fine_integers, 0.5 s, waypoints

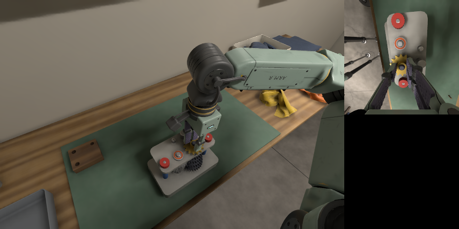R 550 25 1002, 0 0 -100, 100 -10 0, 24. Base. Camera 369 227 1421, 54 -37 -75, -55 -83 1
54979,2464,100237,23292,21078,-15,2377,0,0,0

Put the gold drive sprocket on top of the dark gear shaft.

54979,2464,100735,23286,21076,-11,3130,-20,-18,-2
